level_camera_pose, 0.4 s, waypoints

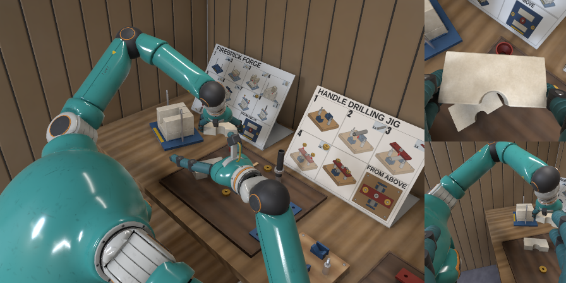R -14 533 738, -51 14 85, 86 1 51, 126, tips 0 -75 146, 12 74 147, -12 74 147. L 32 717 1116, 13 82 55, 98 -2 -20, 108, tips 0 62 147, 12 -63 148, -12 -63 148. Base. Camera 895, 0 57 82, 100 0 0
R496633435449514585586501551126t500500500i500500500m500500500 L508679529513582555598498480108t500500500i500500500m500500500 B500500500

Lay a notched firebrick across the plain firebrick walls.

L482671554533583546582499443094t500467500i500527502m500527502
